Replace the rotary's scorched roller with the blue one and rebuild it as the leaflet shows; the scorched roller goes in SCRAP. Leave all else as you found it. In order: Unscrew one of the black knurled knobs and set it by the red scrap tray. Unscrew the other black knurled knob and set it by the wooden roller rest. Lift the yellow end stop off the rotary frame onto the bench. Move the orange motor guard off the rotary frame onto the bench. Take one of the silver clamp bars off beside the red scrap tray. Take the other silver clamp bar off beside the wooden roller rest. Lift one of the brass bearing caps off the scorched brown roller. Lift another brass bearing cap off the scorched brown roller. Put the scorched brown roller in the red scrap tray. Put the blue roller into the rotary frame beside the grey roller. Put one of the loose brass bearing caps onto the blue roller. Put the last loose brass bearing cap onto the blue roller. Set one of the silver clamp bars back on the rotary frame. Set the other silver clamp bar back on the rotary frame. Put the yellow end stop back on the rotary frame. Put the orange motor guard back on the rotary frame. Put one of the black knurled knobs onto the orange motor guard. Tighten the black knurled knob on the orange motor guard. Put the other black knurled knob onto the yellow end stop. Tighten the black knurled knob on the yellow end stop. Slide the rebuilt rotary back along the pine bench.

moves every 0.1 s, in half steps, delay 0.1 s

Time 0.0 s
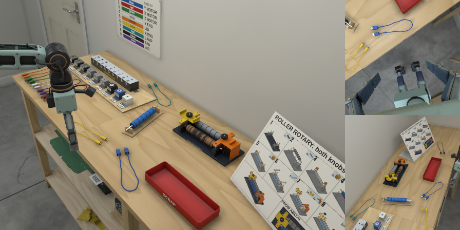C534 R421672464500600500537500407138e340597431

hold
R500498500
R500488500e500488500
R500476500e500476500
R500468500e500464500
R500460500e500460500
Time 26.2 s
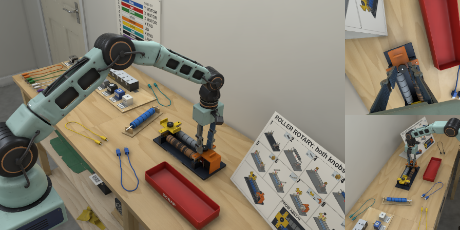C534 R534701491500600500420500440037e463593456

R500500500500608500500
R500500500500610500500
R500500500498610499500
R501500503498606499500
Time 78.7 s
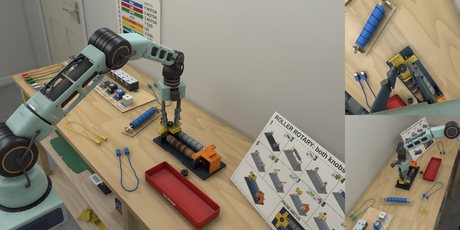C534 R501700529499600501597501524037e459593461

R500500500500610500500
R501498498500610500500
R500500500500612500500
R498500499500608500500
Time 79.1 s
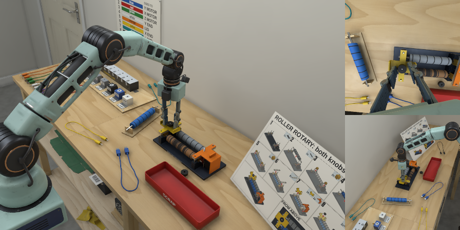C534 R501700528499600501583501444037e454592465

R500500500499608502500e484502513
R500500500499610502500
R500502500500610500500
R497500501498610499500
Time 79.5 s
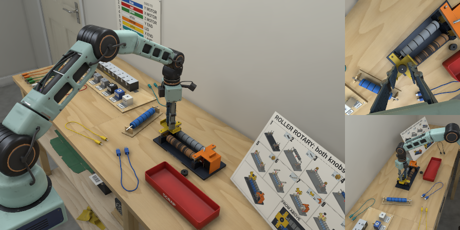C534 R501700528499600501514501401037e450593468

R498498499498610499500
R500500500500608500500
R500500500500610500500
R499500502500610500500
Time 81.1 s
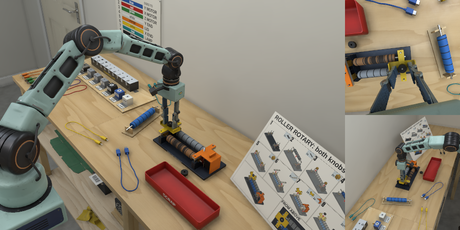C534 R501700529499600501423499564037e437597479

hold
hold
hold
hold
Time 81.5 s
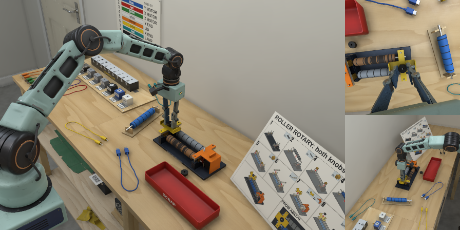C534 R501700528499600500423499564026e437597479

hold
R500500500500454500500
R500500500500406500500
R500500500500390500500
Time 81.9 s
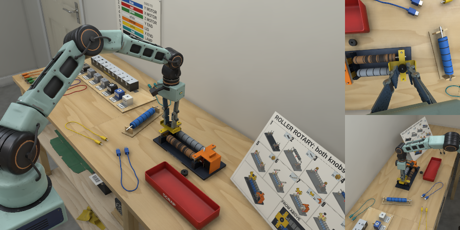C534 R501700528499600500415499553026e438597478

R500500500500390500500
R500500500500390500500
R500500500500390500500
R501500498500390500500
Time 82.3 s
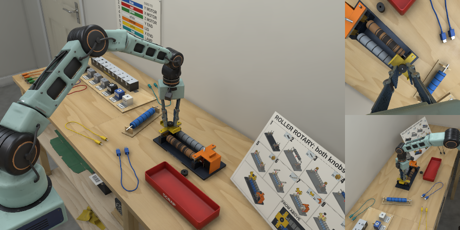C534 R501700528499600500404499473026e442594474

R501500498502390501500
R501502498502390501500
R501502498500390500500
R501502498500390500500
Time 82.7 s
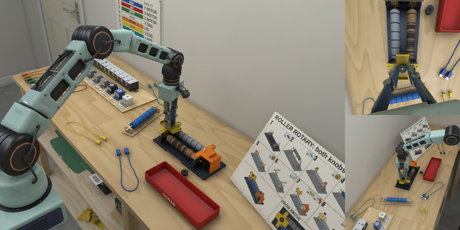C534 R501700529499600501455500410026e446593471

R501502498500390500500
R501502498500390500500
R501502498502390501500
R501502498502390501500
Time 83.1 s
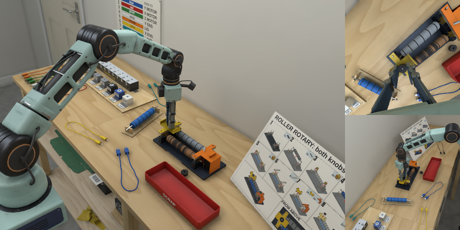C534 R501700529500600500536500407026e451592467

R501502498500390500500
R501502498500390500500
R503502499500388500500
R503502499500390500500
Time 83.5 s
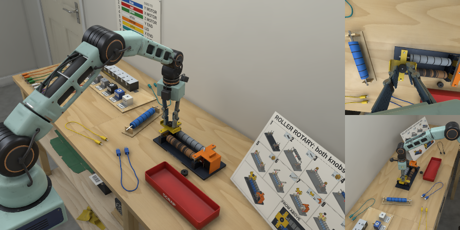C534 R501700529500600501594501465026e456592463

R503502499500390500500
R503502499500390500500
R503504499500388500500
R503504499500390500500
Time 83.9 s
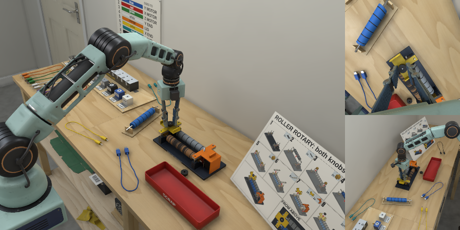C534 R501699529499600501593500536026e460594460

R503504499500390500500
R501504498500390500500
R501504498500390500500
R501504498500388500500
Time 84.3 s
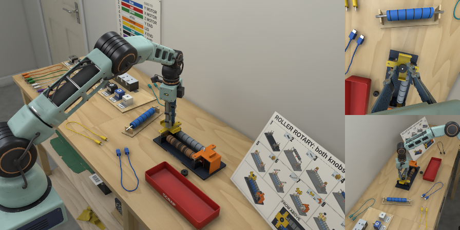C534 R501699529500600501526500597026e465595456

R501504498500390500500
R501504498500392500500
R501504498500392500500
R500504500499410502500
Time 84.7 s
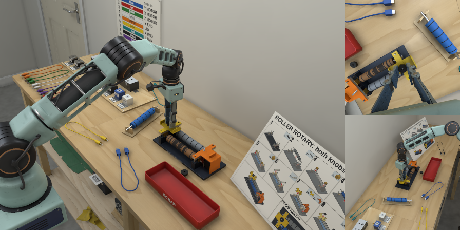C534 R501699529500600501455499589026e469598453

R500504500499432502500
R500498500500462500500
R500492500
R500490500500498500500
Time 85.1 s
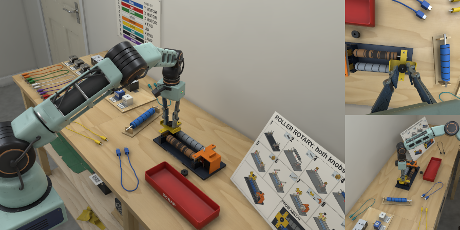C534 R501699529499600500411499546026e471600451

hold
R500500500
hold
R500498500
R500480500
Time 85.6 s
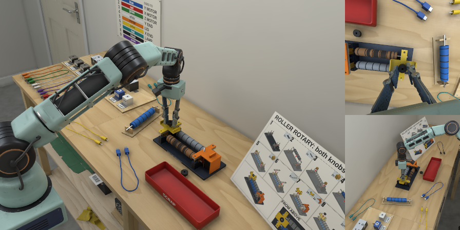C534 R501698529499600500411499545026e471599451

R494464498500502500500
R470468491500510500500
R441486483500518500500
R423512478500522500500
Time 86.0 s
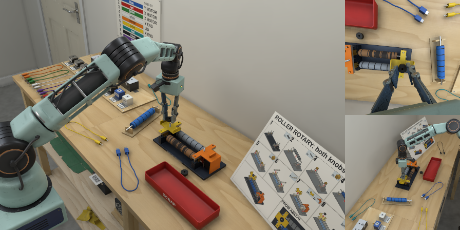C534 R498693528500600501412499548026e469595449

R417534476499522502500
R417546476499522502500
R418550477500522500500
R421552477500522500500
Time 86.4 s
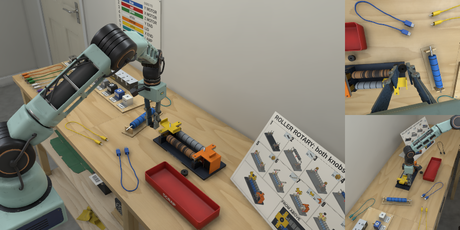C534 R481699523500600500421500562026e464586447

R429554480499522502500
R451550486499516502500
R474544492500512500500
R488532496
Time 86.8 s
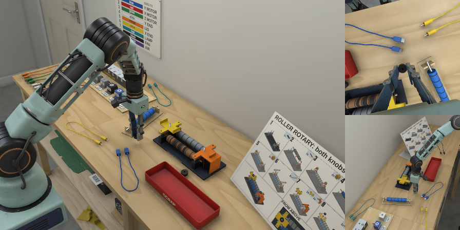C534 R467709519500600500431500572026e460584451

R496518499
hold
hold
hold
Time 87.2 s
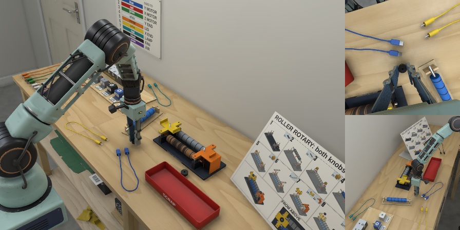C534 R465715518500600500434500575026e460586453

R500510500
R500522500
R500522500
R500512500
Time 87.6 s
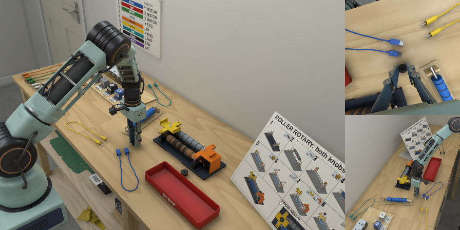C534 R465718518500600500434500575026e460587454

R500506500
hold
hold
R500504500500500500512
R500502500
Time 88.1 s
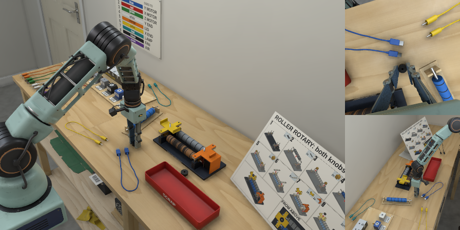C534 R465718518500600500434500575026e461588454

hold
hold
hold
hold
R500478500
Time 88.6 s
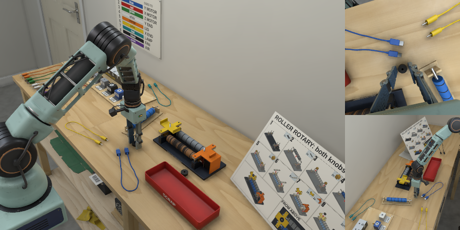C534 R465718518500600500434500575038e460588454

R500458500500506500540
R502448501500536500540
R504452501500566500540
R509452504500582500540
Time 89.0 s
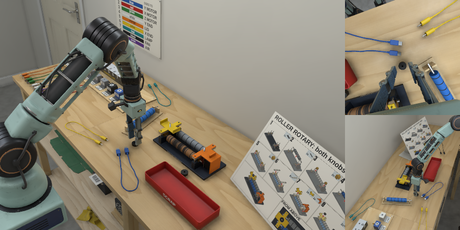C534 R465711518500600501443500582047e458583452

R517452504500588500540
R521454508500590500531
R528458509499590502500
R532464510499588502500
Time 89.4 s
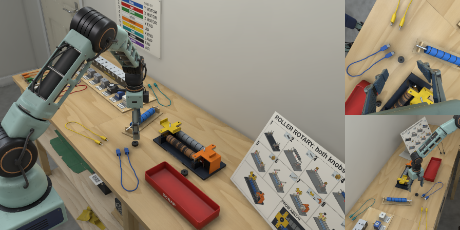C534 R468702519500600501496499600095e452577451

R539468510500588500500
R541474511500588500500
R542478512498590499500
R547482513498590499500
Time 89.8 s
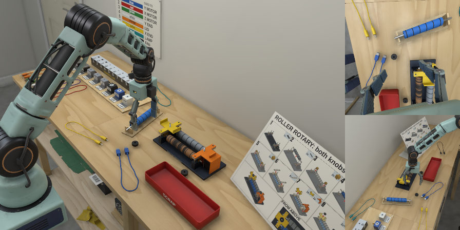C534 R475694521500600500559500580105e449576453

R549484514500588500500
R549486514501590498500
R547488513501588498500
R549490514500588500500
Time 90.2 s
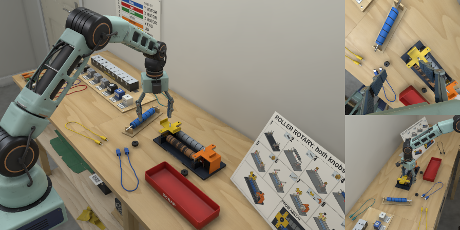C534 R487689524500600500599501515104e448579457

R549494514500588500500
R547502513501586498500
R542508512501582498500
R529518511501562498500
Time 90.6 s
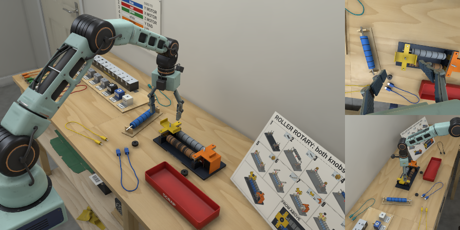C534 R497688527499600500587501451104e449585462

R514528505500540500500
R503526502501518498500
R500518500
hold
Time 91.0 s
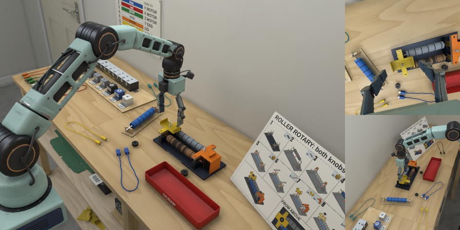C534 R501693529499600500566501425105e450590466

R500502500500500500500
hold
hold
hold
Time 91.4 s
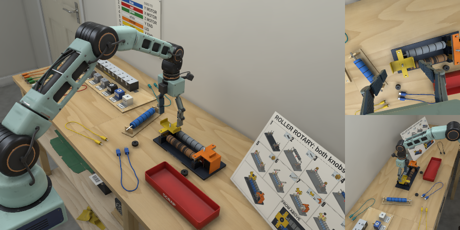C534 R501694529500600501566501425105e450590466

R500522500
R500540500
R499542502
R499526502
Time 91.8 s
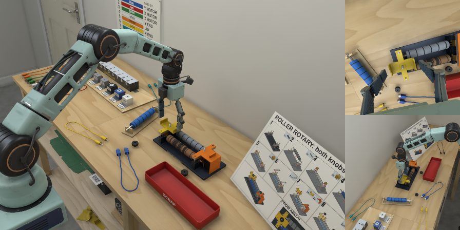C534 R501700529500600500566501425105e451592467

R498514499
hold
hold
hold
R500500500500500500460
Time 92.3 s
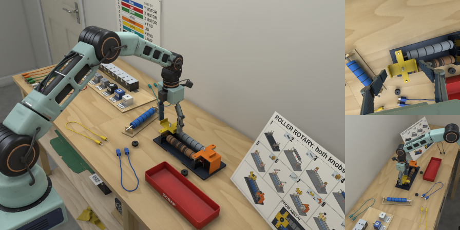C534 R501702529500600501566501425105e451593467

R500500500500500500460
R500500500500500500460
R500500500500500500460
R499500502500500500490
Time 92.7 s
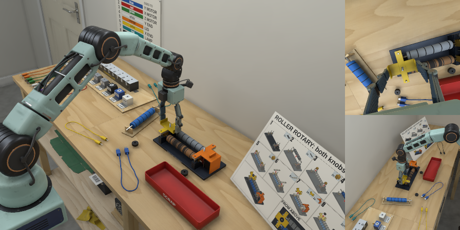C534 R501702529500600500566501425085e451593467

R500500500500500500490
R500500500500500500490
hold
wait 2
R502468501
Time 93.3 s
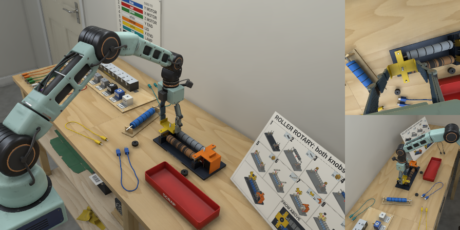C534 R501702529500600500566500425085e451593468

R497438498500502500500
R483442476500512500500
R466470454500524500500
R455502439500530500500
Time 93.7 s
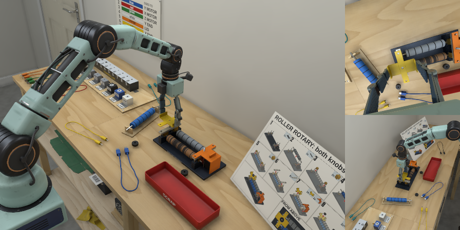C534 R499693527500600501563500422085e449587465

R449528430499530502500
R447546429499532502500
R451552434499532502500
R458558442499530502500
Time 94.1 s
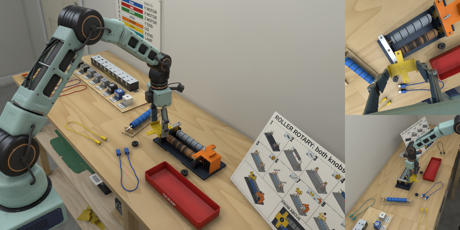C534 R490696514500600501546501411085e442576459

R465564452500528500500
R477562470498524499500
R489548488498516499500
R496532495500508500500
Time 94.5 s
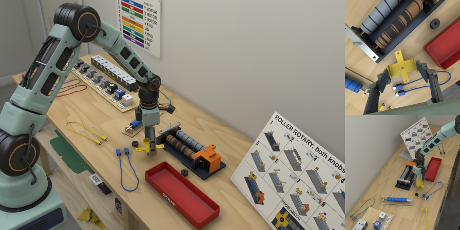C534 R482710502500600501525501403085e440576460

R499520497
hold
hold
hold
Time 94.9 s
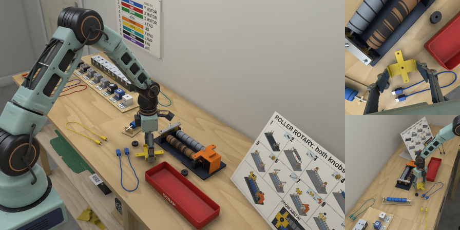C534 R481716502500600501520501402085e441578461

R500510500
R500520500499500502500
R500522500
R500514500
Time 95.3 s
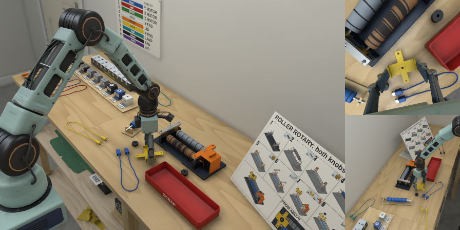C534 R481718502500600500520500402085e442580462

hold
R500504500
hold
hold
R500504500501500498512
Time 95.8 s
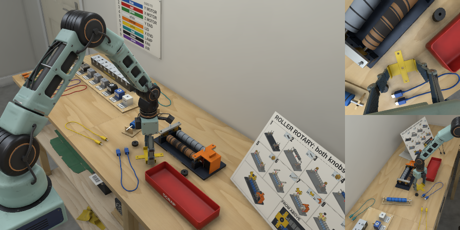C534 R481719502500600500520500402085e443581463

R500502500
R500500500502500501500
hold
hold
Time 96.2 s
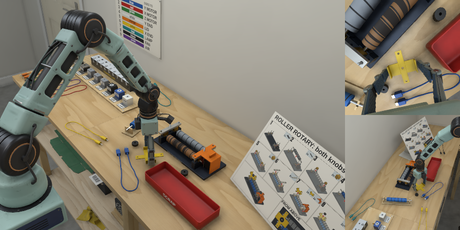C534 R481720502500600500520500402097e443581463

hold
R500480500
R506458499500498500460
R526442491500492500460
